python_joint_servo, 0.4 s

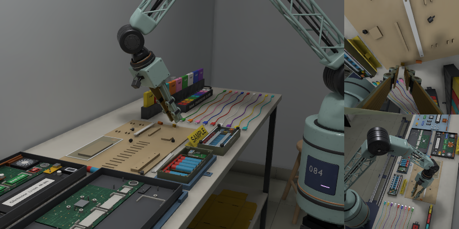R joints 37 40 103 -15 66 -26, 471 -433 874, -51 9 -86, -5 -100 -8, 21. Torso joints 15. Base. Camera 1403 696 1299, -61 -74 -28, -78 63 2
arm.servo_j([0.650, 0.696, 1.803, -0.258, 1.149, -0.452])
arm.gripper.move(0.021)
torso.move(0.015)
base.move(0.000, 0.000, 0.000)

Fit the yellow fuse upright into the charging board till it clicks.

arm.servo_j([0.602, 0.740, 1.764, -0.333, 1.241, -0.357])
arm.gripper.move(0.020)
